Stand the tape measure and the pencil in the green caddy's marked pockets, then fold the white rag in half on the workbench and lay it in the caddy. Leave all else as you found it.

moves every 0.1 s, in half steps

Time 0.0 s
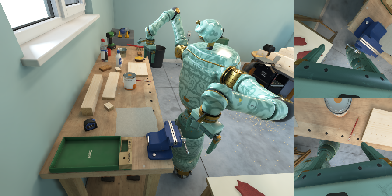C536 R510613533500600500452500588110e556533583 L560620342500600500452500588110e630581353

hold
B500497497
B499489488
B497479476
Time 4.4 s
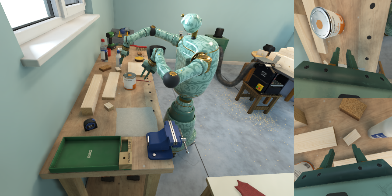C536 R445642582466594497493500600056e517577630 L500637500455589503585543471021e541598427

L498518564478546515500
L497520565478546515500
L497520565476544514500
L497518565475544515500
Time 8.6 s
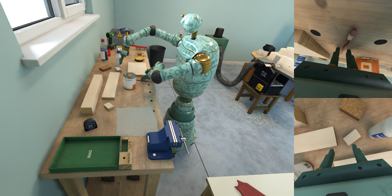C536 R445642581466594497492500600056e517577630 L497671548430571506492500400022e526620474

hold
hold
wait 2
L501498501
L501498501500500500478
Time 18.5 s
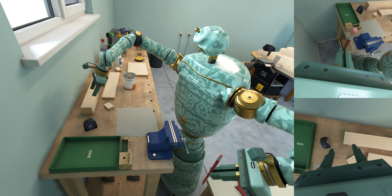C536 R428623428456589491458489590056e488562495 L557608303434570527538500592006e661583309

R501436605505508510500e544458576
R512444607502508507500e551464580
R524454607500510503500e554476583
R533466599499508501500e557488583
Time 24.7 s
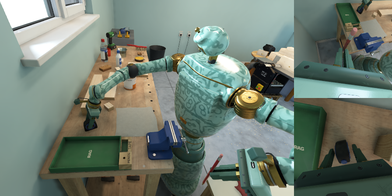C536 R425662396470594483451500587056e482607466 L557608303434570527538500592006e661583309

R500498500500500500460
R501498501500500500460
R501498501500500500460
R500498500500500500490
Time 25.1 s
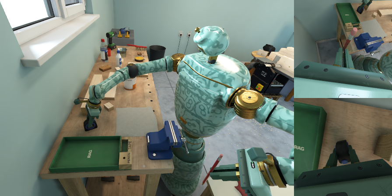C536 R425662396470594483450500587032e482607466 L557608303434570527538500592006e661583309

R500498500500500500490
R500498500500500500490
hold
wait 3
R501478501
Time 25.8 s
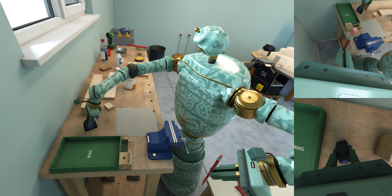C536 R425662396470594483451500587032e482607465 L557608303434570527538500592006e661583309

R501454501
R503430500
R507416498500498500500
R527414492501490499500
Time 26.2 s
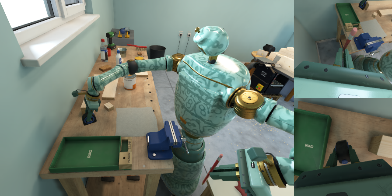C536 R426647396470594482449500586032e481601467 L557608303434570527538500592006e661583309

R552424483506480497500
R581444472507466496500e497470503
R606462462507456496500e497474500
R617472459507452496500
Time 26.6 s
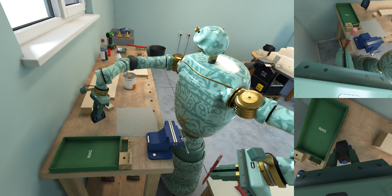C536 R445637389477595480428498570032e480594468 L557608303434570527538500592006e661583309

R619472457505452494500
R619472457504452493500
R622472457504450493500
R620472459503450494500
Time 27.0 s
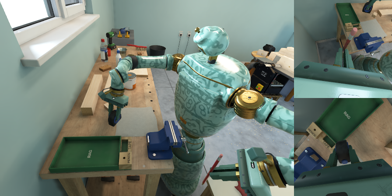C536 R470631380489597477408499540032e481591465 L557608303434570527538500592006e661583309

R620472459501450496500
R619470457500450497500
R619470457497450497500
R620472459496452496500
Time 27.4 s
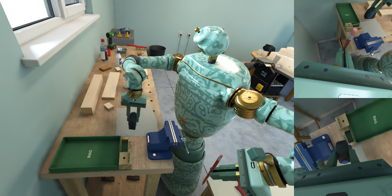C536 R495625371499597474400501505032e483589456 L557608303434570527538500592006e661583309

R620472459494452497500
R619472457494450497500
R617470459493452499500e527502438
R609472462491456497500
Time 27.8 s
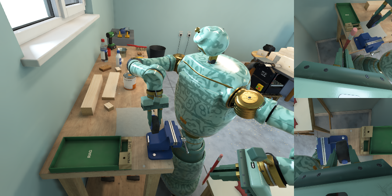C536 R520620362510595472405501469032e488588444 L557608303434570527538500592006e661583309

R596476467490460499500
R573482478493470499500
R549486485496482499500
R524492492497490500500
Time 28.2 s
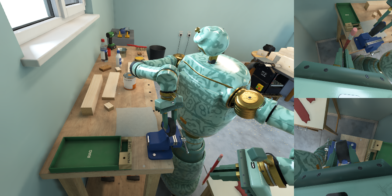C536 R534616357517594470413500451032e493588435 L557608303434570527538500592006e661583309

R507496498
hold
hold
hold
B500500499
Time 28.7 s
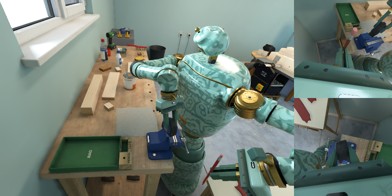C536 R534616357517594470413500451032e493588434 L557608303434570527538500592006e661583309

B501502492
B502505477
B504508461
B505511448
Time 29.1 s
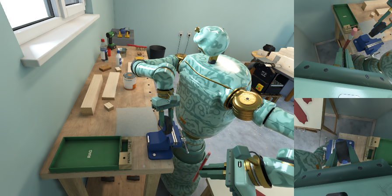C536 R528616360514594469409499458032e494588439 L546608305437570532546500589006e653583303

B506514439
B507515432
B507515430
B507515433
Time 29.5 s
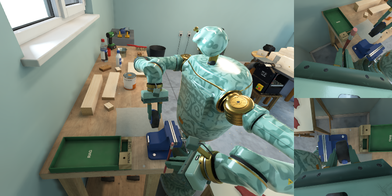C536 R515616370507594467403500477032e497588454 L522608311445570545563500578006e627583289

B506513439
B505511450
B504508464
B502504480
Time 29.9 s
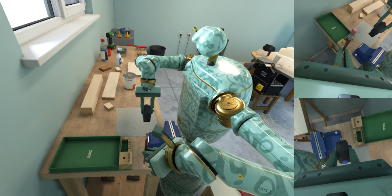C536 R507616377503594466400500490032e502588464 L506608319451570551572500569006e605583282

hold
hold
hold
hold
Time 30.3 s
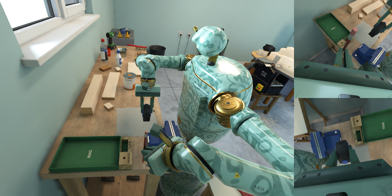C536 R507616378503594466400499491032e502588465 L506608319451570552573500569006e603583281

hold
hold
hold
R491510495 L501510501
